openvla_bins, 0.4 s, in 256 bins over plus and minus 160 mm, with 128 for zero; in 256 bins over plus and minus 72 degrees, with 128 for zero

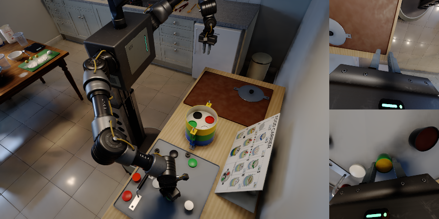R 28 422 935, 8 66 74, 59 57 -57, 43. L 285 -394 1289, 7 66 75, -83 -37 41, 22. Base. Camera 1013, -7 -66 -75

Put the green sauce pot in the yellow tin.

130 106 120 128 129 129 78 128 128 128 128 128 128 50 128 128 128
